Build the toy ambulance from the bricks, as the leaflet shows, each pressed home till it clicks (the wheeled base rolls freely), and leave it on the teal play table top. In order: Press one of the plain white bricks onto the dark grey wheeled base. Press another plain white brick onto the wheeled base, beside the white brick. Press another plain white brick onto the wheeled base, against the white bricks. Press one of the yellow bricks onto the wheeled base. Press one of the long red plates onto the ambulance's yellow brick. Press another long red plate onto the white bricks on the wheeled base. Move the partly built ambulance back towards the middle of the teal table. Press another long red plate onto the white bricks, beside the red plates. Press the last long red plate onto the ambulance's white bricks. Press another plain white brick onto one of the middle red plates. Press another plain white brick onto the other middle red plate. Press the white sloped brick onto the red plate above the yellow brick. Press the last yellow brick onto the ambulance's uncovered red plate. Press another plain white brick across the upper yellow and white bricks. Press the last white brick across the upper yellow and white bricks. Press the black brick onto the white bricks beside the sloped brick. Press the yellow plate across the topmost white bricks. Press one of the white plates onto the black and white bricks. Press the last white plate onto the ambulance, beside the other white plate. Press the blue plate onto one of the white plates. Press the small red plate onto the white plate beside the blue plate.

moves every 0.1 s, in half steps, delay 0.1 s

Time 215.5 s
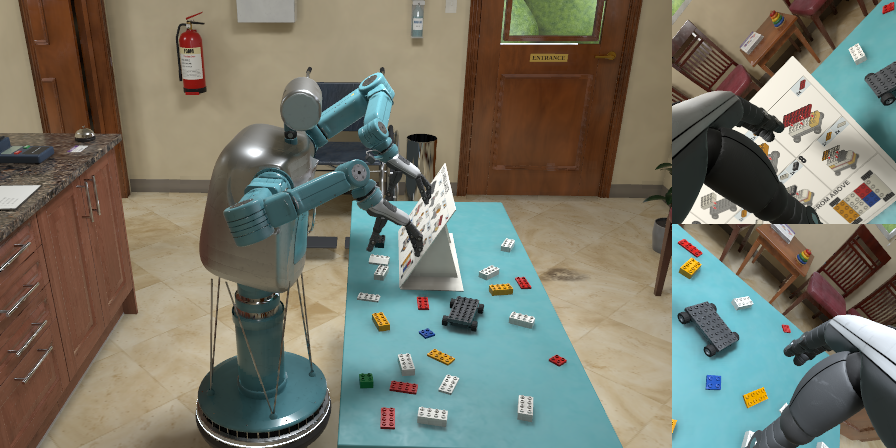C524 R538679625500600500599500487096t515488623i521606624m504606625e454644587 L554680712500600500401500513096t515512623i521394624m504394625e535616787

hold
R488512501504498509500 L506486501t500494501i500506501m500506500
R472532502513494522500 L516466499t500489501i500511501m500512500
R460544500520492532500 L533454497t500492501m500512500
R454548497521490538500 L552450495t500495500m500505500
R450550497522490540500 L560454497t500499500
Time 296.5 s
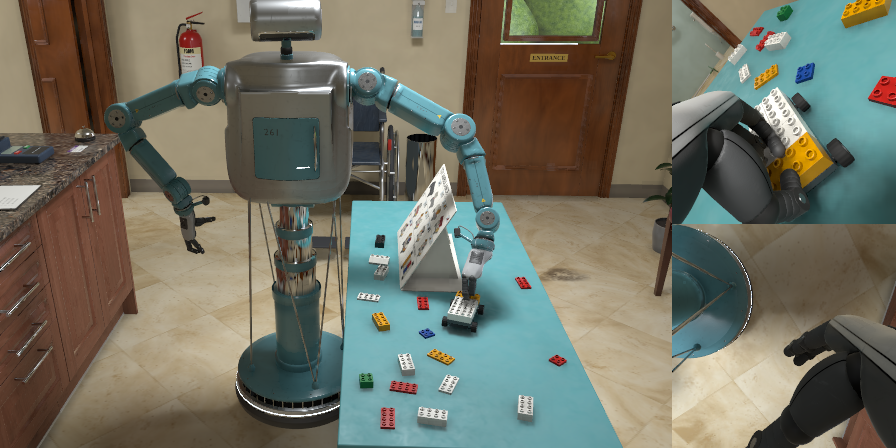C524 R391733767545555571465583457096t515488623i521606624m504606625e335630762 L595734659499600499539501592008t518469606i518438607m506455562e592634726

L503540508
L502540510
hold
hold
R504498497 L503522513t501494498i501508498
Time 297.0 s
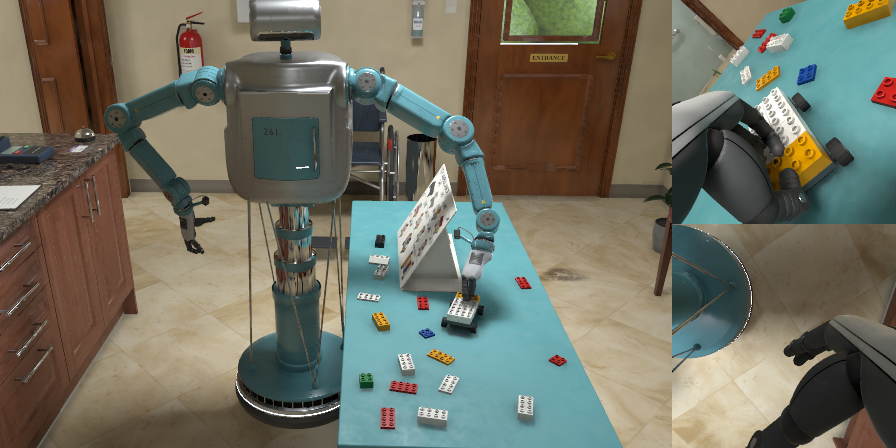C524 R390734767545555571465583457096t515488623i521606624m504606625e335630762 L595734658499600497539503592008t518469605i518437606m506455562e591635725

L503506513t500498500i500503500
L501500507t500501500i500499500
L500498504
L501492503
L501488503
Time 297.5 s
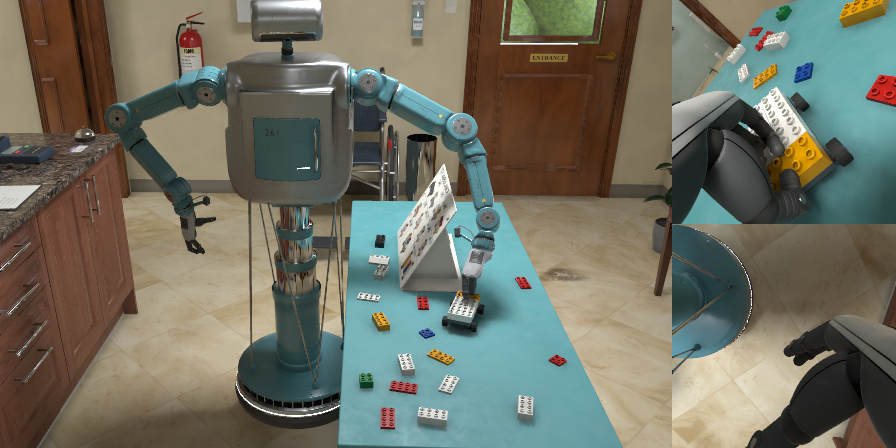C524 R391733766545555571465583457096t515488623i521606624m504606625e335630762 L595733660500600499539501592009t518470605i518436606m506455562e593633726

Lt500501500m500501502
Li500500501m500501506
Li500499501
Lt500501501i499499501m500500506
L500498500t500498501i500502501m500500507
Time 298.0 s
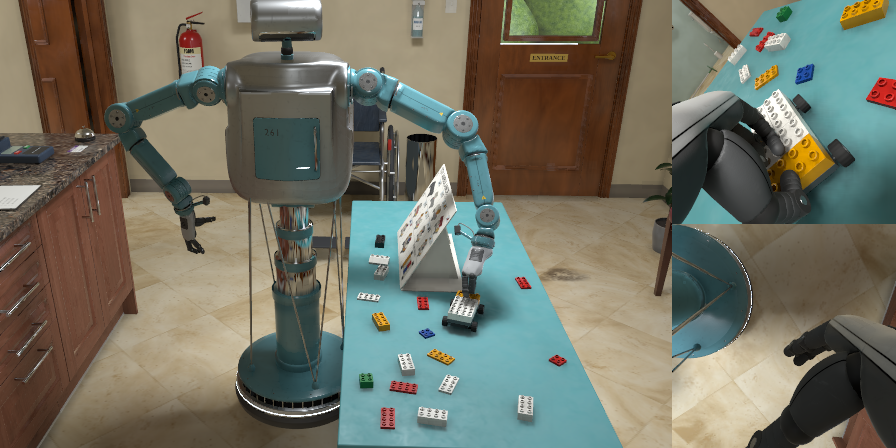C524 R391733766545555571465583457096t515488623i521606624m504606625e335630762 L595732660500600500539500592010t518471605i518435607m506456568e593631727

L500496500t500496501i500504501
L501494498t500495500i500504500
L499496497i500505500
Lt500498500
L498506499t500498500
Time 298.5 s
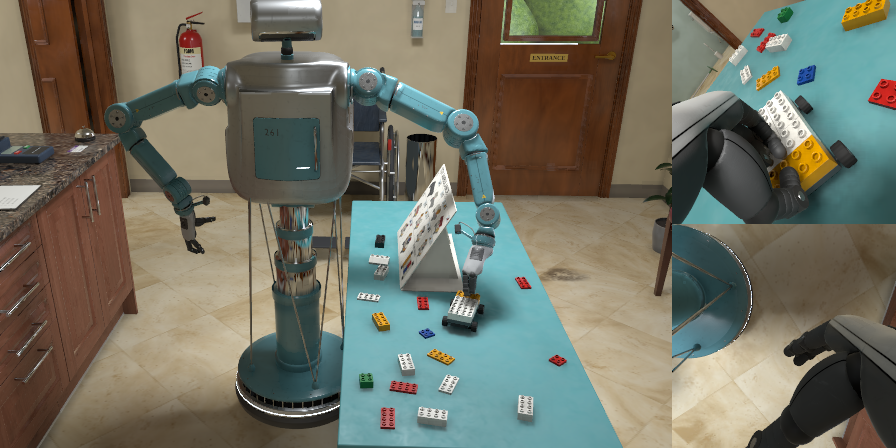C524 R391733766545555571465583457096t515488623i521606624m504606625e335630762 L595731660500600500539500592004t518467606i518440608m506456574e594631727

L499514502t500498500i500501500
L499520502t500500499i500503499m500500499
L500524500t500501500i500501500m499500500
L502530501t500500499i500500501
L501536503t500497499i500502500m500500498
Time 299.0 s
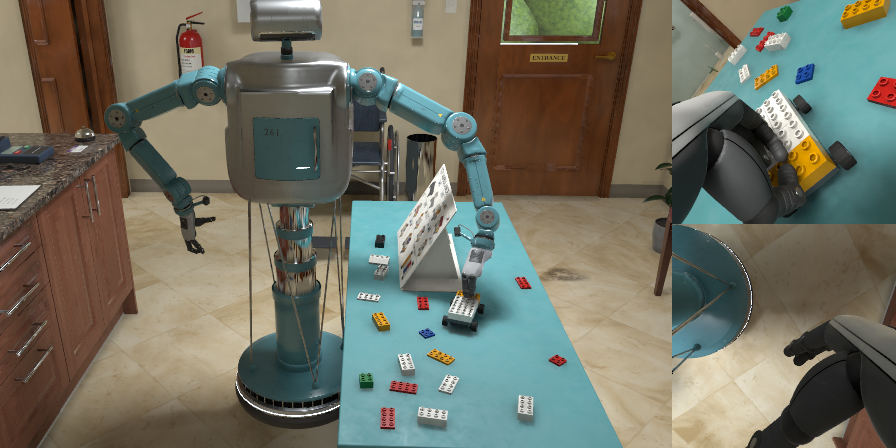C524 R391734767545555571465583457096t515488623i521606624m504606625e335630762 L595733659500600499539501592000t518464605i519444606m506456574e592633726

L501536507t501495499i501504499m501500497
L498530508t500496501m500500497
L499514511m500500497
L498498508t500499502i499501503m500500497
L496486504i499500502m500500497
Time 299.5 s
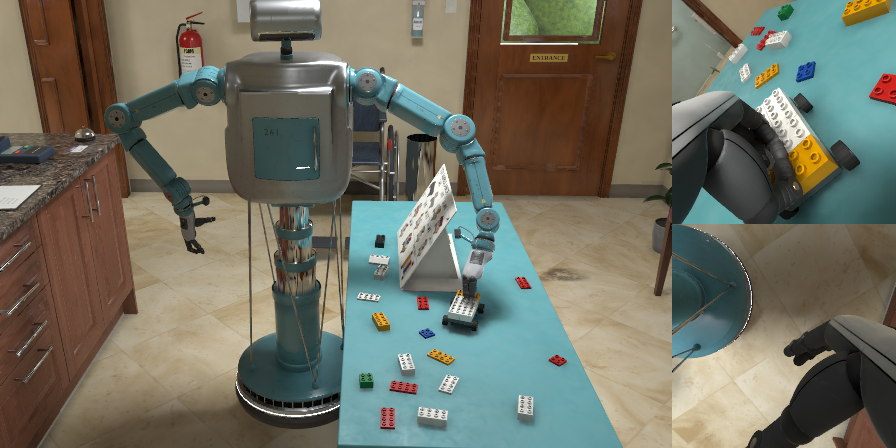C524 R391734767545555571465583457096t515488623i521606624m504606625e335630762 L596734659500600499539501592000t518460602i520448603m506456570e592634726

L496480503t500500501i499499502m500500497
L500484500t500504502i499495502m500500506
Lt500504502
L500500500t500503502
hold
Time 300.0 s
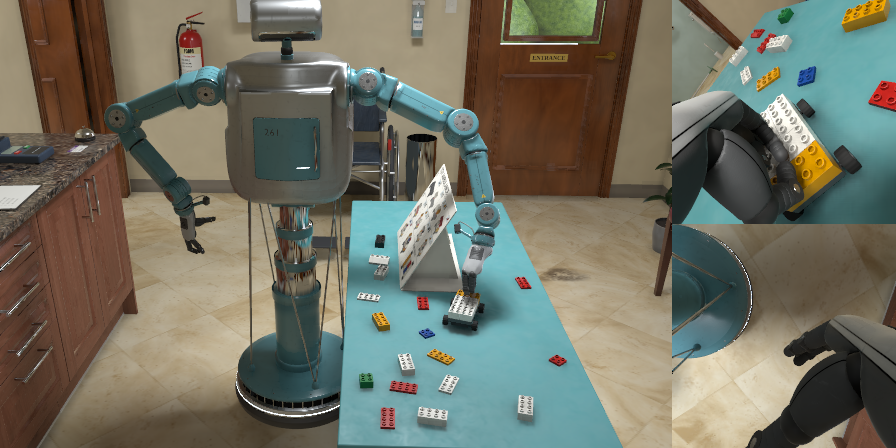C524 R391733767545555571465583457096t515488623i521606624m504606625e335630762 L595731660500600500539500592000t518463605i519443607m506457572e594630727

hold
L529490497500486500500t500501500i500499500
L562484493500468500500t500507500i499493500
L582484497500448500500t500510501i499490500
L587490506500434500500
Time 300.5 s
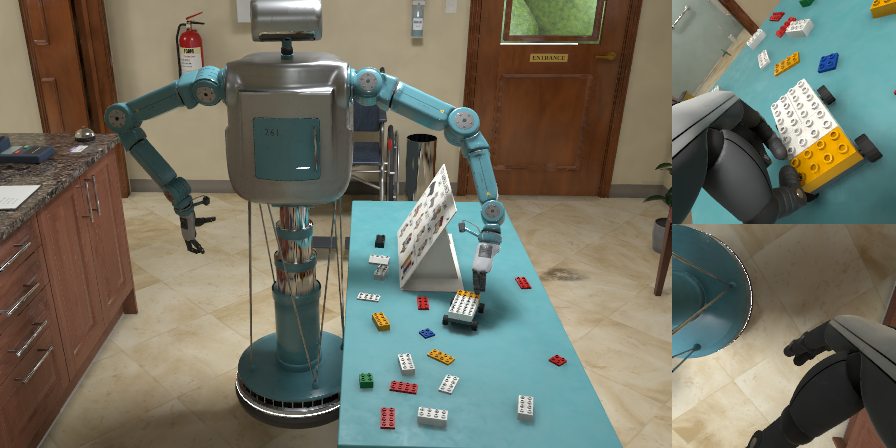C524 R391733766545555571465583457096t515488623i521606624m504606625e335630762 L606728659500600500518500598008t518470607i518436608m506456574e595629728

L581496521500428500500t499504500
L570502535500426500500
L560506546501424498500
L552508553501424498500
L547510557501426498500
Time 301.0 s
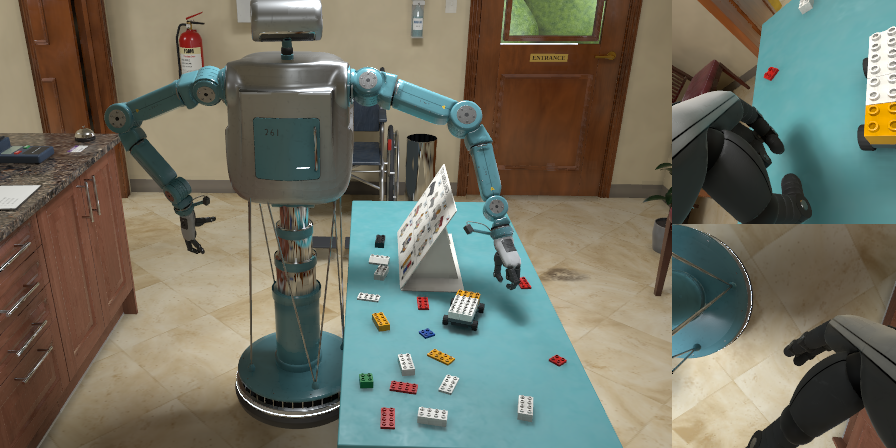C524 R391733766545555571465583457096t515488623i521606624m504606625e335630762 L623728667500600500458500591014t517473607i517432608m506456574e597624730

L545510561501426498500
L543510562500426500500
L541512565500426500500
L542512568501426498500
L544514569501428498500
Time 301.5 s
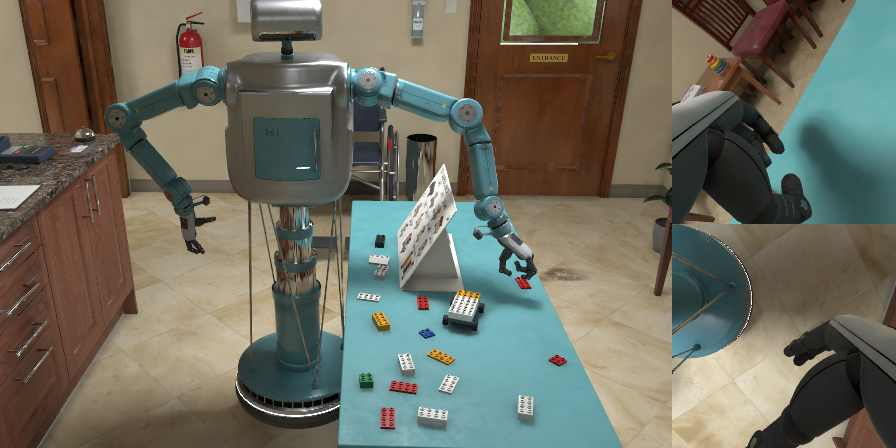C524 R391733766545555571465583457096t515488623i521606624m504606625e335630762 L635731683500600499410500543014t517473607i517432608m506456574e598623732

L544518569502434501500
L542522564502444501500
L530530547501464498500
L516536526501482498500
L506524510
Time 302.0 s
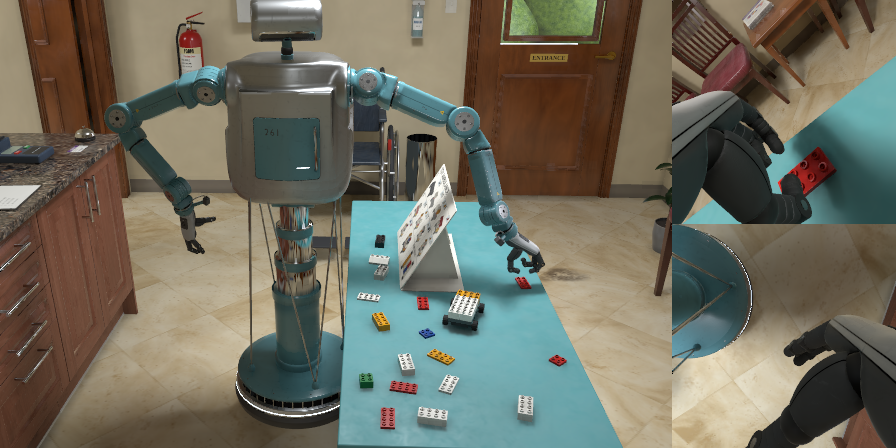C524 R391733766545555571465583457096t515488623i521606624m504606625e335630762 L645738699500600500400500495014t517473607i517432608m506456574e595630730

L504508502500498500500
hold
hold
L497508501
L497516501
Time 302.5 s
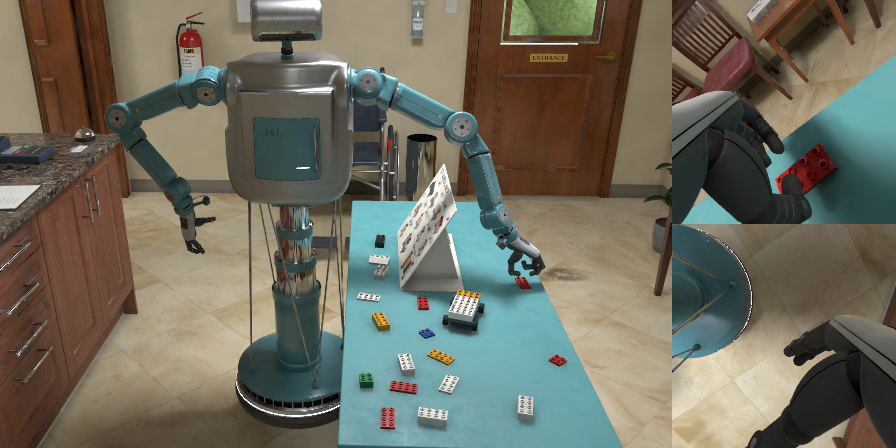C524 R391733766545555571465583457096t515488623i521606624m504606625e335630762 L645740700500600500400500494014t517473607i517432608m506456574e594632730

L497522501
L500524500t501497500i500503500
L500520500t501495500i500505500
L500514500
Li500505500
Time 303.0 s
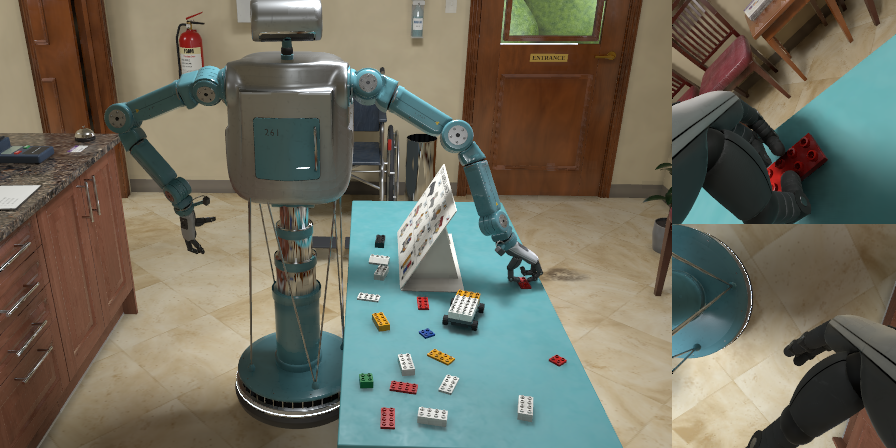C524 R391733766545555571465583457096t515488623i521606624m504606625e335630762 L645745700500600500400500494009t518470607i518436608m506456574e591637728

Lt500503500i501505501
Lt500501499i500501499
Lt500496498i500503498m500500498
L498500499t501492497i501505497m500500497
L500476500t501492497m500500497
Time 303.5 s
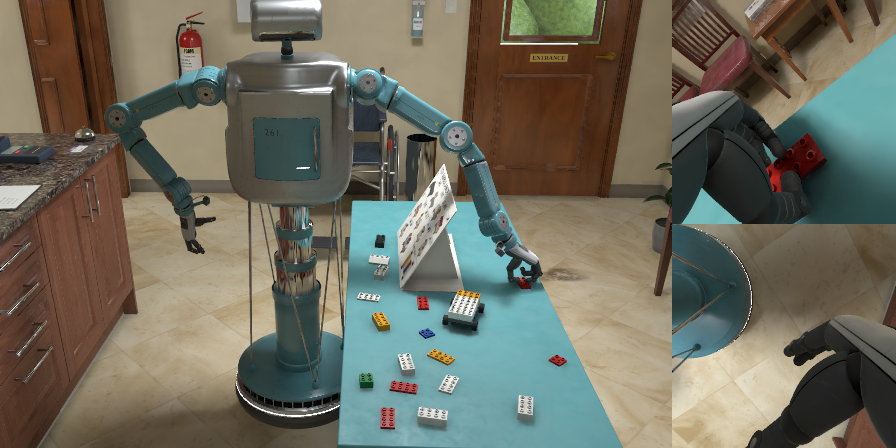C524 R391734766545555571465583457096t515488623i521606624m504606625e335630762 L645745700500600500400500494008t517470606i518438607m506456573e591638728

L500450500t501494498i501506498m500500497
L500426500t500495498i501505498m500500497
L500416500t500496498i501504498m500500497
L500420500t500495498i501505498m500500497
L500434500t500495497i501506497m500500497
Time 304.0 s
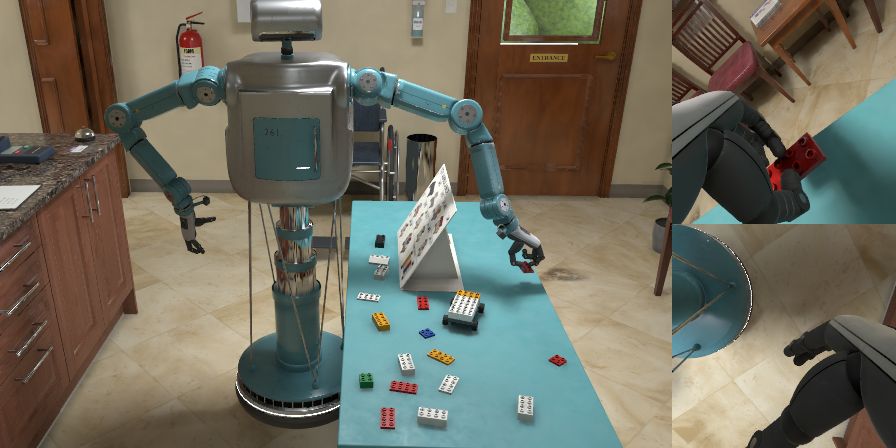C524 R391733766545555571465583457096t515488623i521606624m504606625e335630762 L645729699501600500400501494008t518469607i518438608m506456568e598623733

L500462500t500494497i501507497m500500497
Lt500495497i501506497m500500497
Lt500497498i500504498
Li501504498m500499498
Lm500499499
B506498504
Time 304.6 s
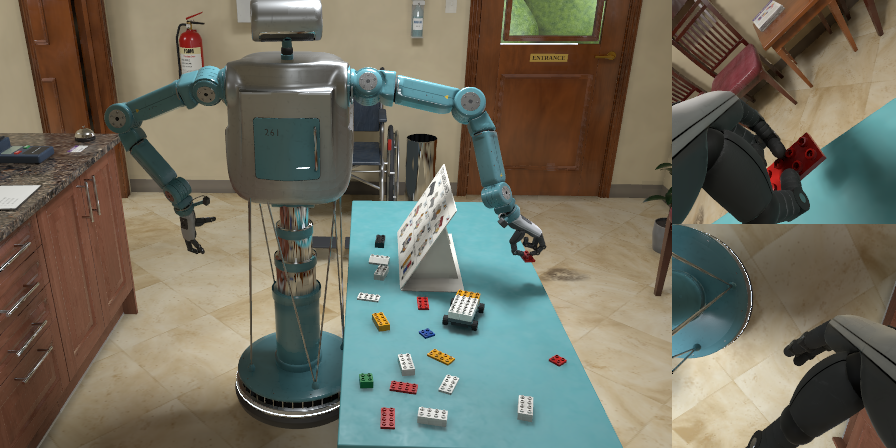C524 R391733766545555571465583457096t515488623i521606624m504606625e335630762 L645722700500600500400500494008t518469607i518438608m506455563e600616737

L500500500 B517494510
B529491517
B540488522
B549485527
B555483532
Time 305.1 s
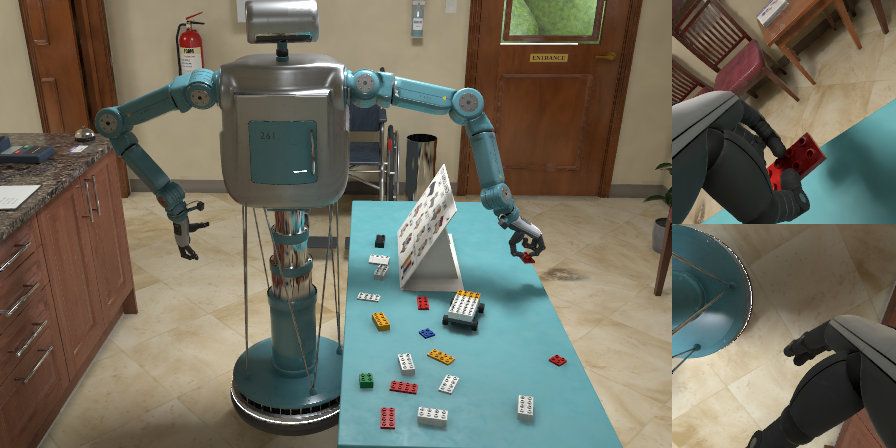C524 R386733748540555573467583455096t515488623i521606624m504606625e330630736 L643722696500600500401500489008t518469607i518438608m506455563e595616729

B559482535
B560482535
B559482534
B556483532
B550485529
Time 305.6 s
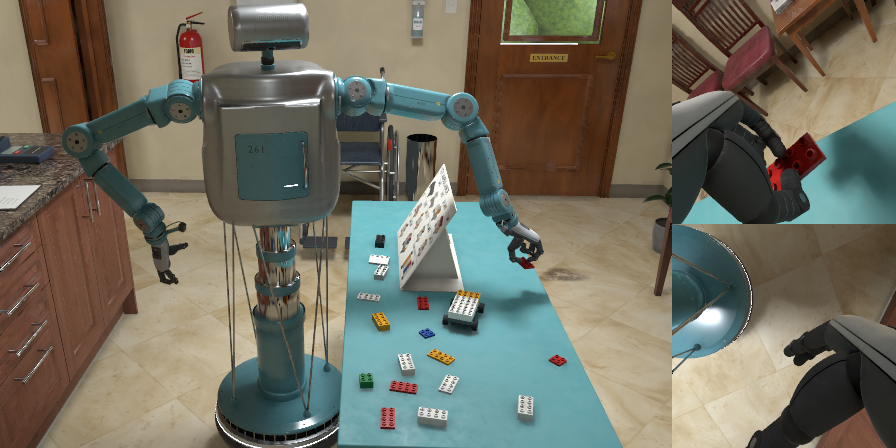C524 R378733710532555577473583452096t515488623i521606624m504606625e325630695 L640722688500600500403500477008t518469607i518438608m506455563e590616717

B542487525
B533490519
B521493513
B509497506
B506497504
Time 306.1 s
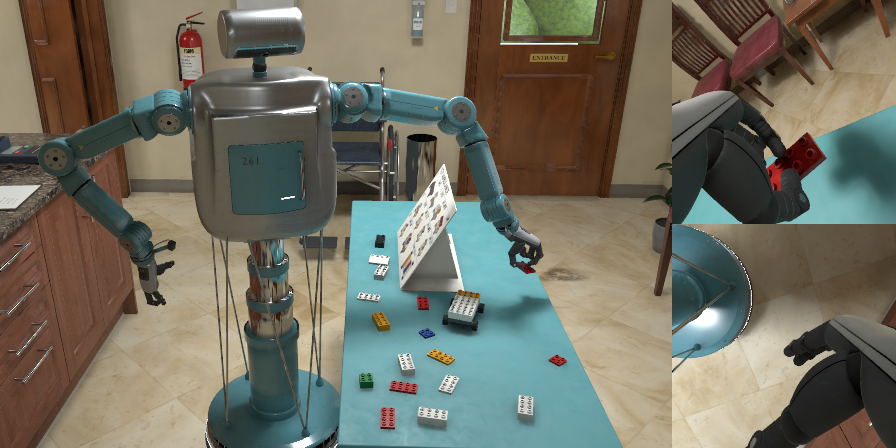C524 R376733680525555580477584450096t515488623i521606624m504606625e324630661 L639722682500600500405500469008t518469607i518438608m506455563e586616706

B512492507
B522485514
B533479521
B542474527
B548470531
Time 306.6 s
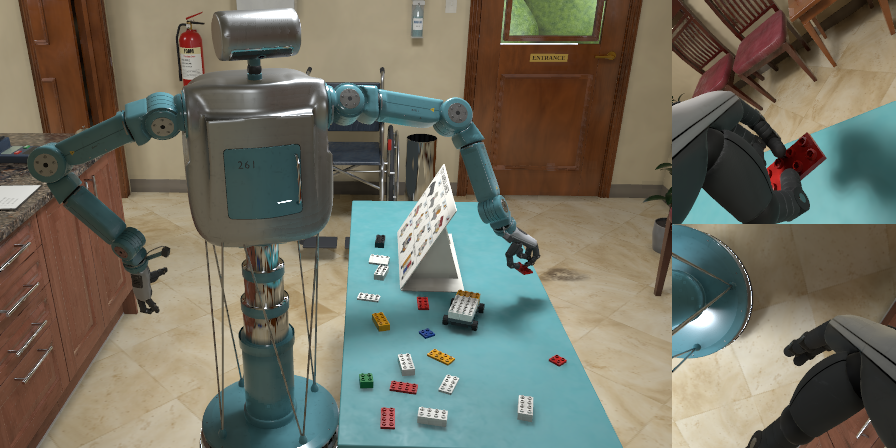C524 R373734668521555581479583449096t515488623i521606624m504606625e322630647 L635722680500600500406500465008t518469607i518438608m506455563e581616702

B552467534
B554466535
B553467534
B550469532
B546471530
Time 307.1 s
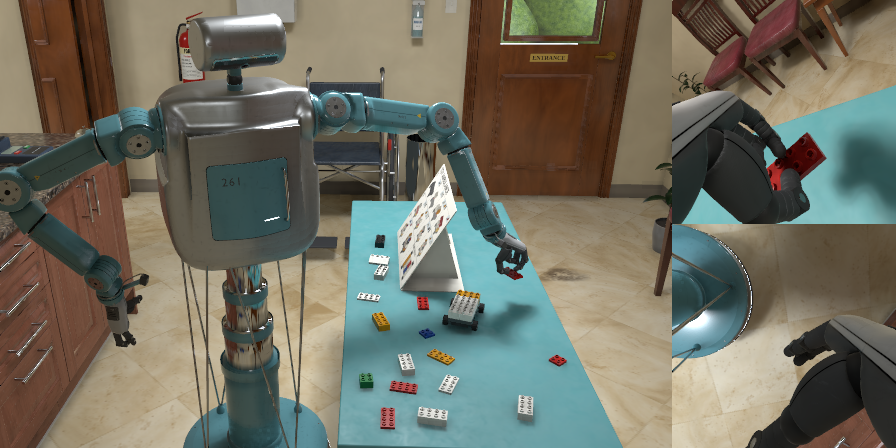C524 R367734626511555583486583447096t515488623i521606624m504606625e319630599 L626722672500600500412500453008t518469607i518438608m506455563e569616687

B540475526
B531480521
B521486514
B511493507
hold
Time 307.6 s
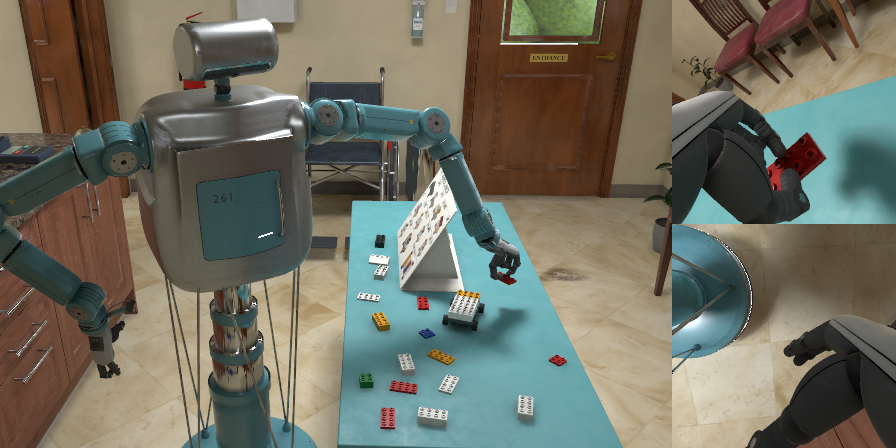C524 R366734596503555584491584446096t515488623i521606624m504606625e320630565 L620722665500600500416500445008t518469607i518438608m506455563e562616675

hold
hold
hold
hold
hold
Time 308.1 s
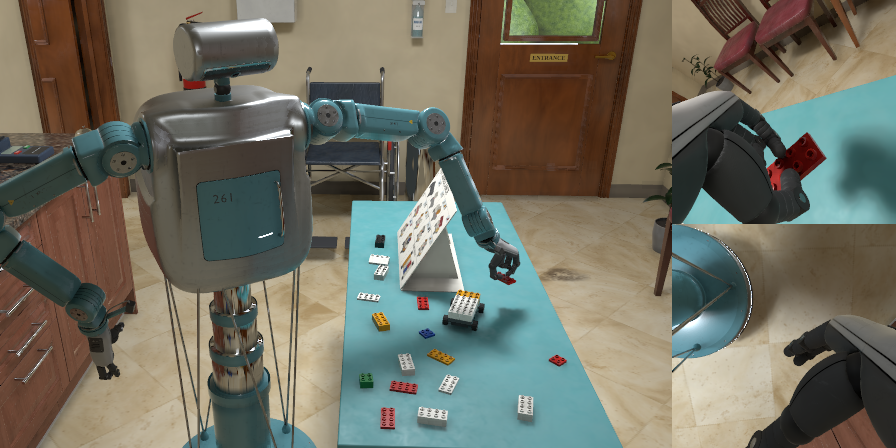C524 R366733596503555583491583445096t515488623i521606624m504606625e320630564 L620722665500600500416500445008t518469607i518438608m506455563e562616675

hold
L472492497500484500500
L445484494500464500500
L427494490500448500500t500497499i500505498
L422510485500438500500t501496498i501506497
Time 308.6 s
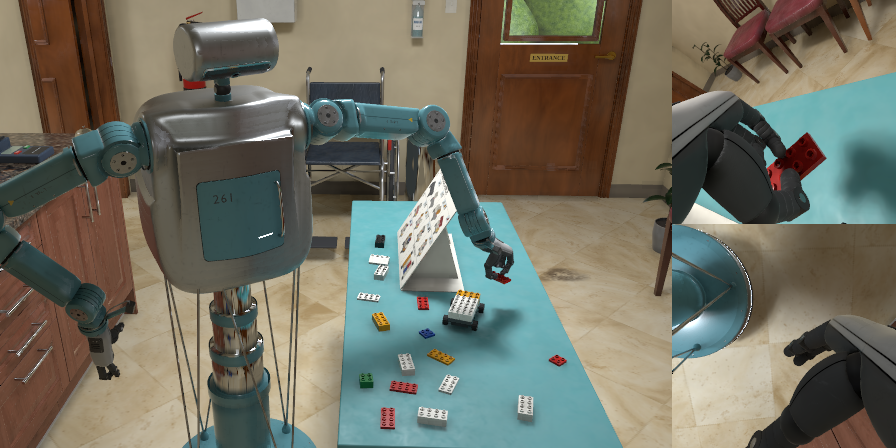C524 R366733596503555584491583446096t515488623i521606624m504606625e320630564 L612720665500600500427500432008t518469607i518438608m506455563e562614676

L423524484499440502500t501495498i501507497
L433530486501448503500
L451536491501466503500t500493497i501508496
L473536495500484500500t500494497i501507496
L489524499t500497498i501505498
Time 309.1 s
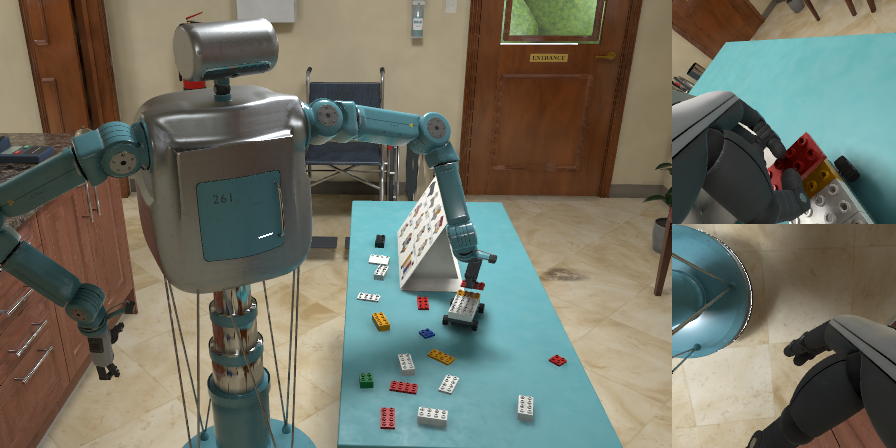C524 R366733596503555584491583446096t515488623i521606624m504606625e320630564 L596726661500600500461500408008t518470607i518438608m506455563e562619672

Li501504498
hold
L501500498
hold
L500504500500506500500
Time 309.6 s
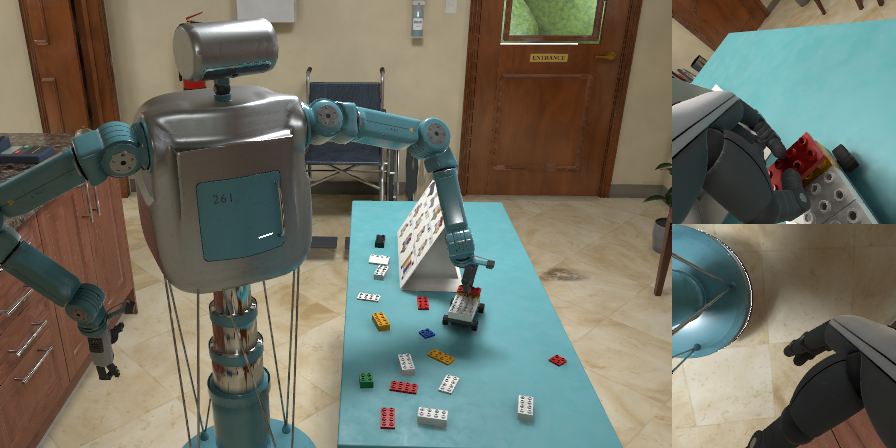C524 R366733596503555584491583446096t515488623i521606624m504606625e320630564 L595729661500600500463500407008t518470607i518438608m506455563e562622671

L497508501500512500500
hold
L498502499500504500500
hold
hold
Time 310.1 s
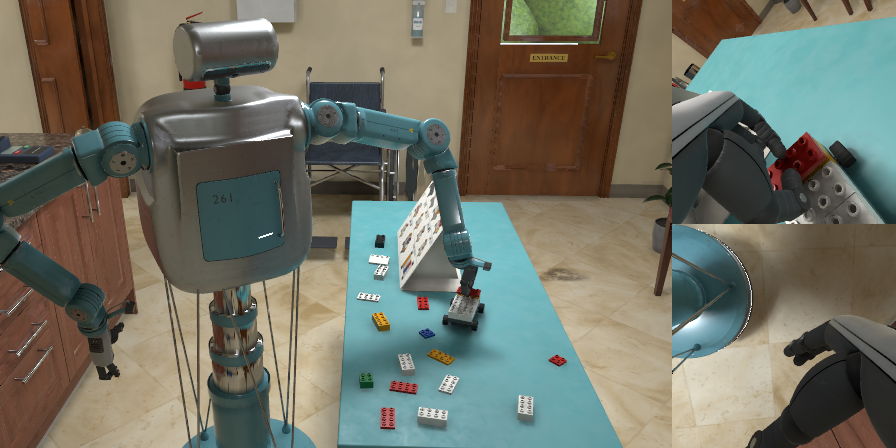C524 R366733596503555584491583445096t515488623i521606624m504606625e320630564 L595730661500600500457500410008t518470607i518438608m506455563e562622671

hold
hold
L502500501
L501500503
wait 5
L500504500
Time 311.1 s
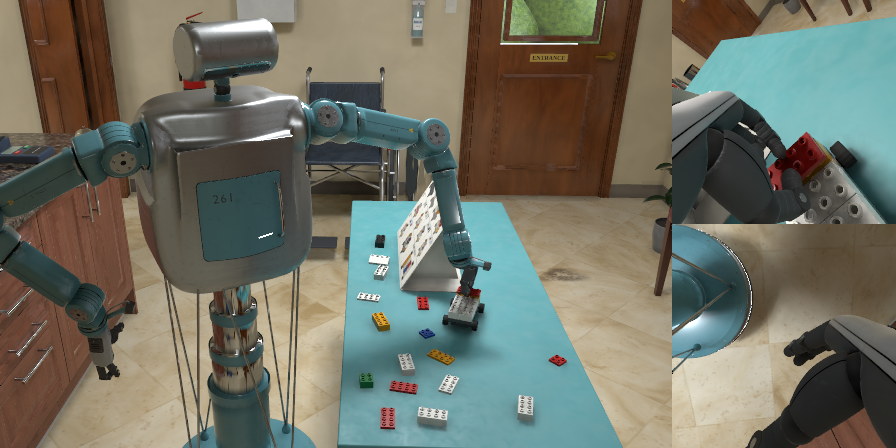C524 R366733596503555584491583446096t515488623i521606624m504606625e320630564 L595730662500600500457500410008t518470607i518438608m506455563e562622671

L501506498
L498510499
L498514499t499497499i501505498m500500501
L500522500i501506498
L499528497t499496499i501507498m500500499
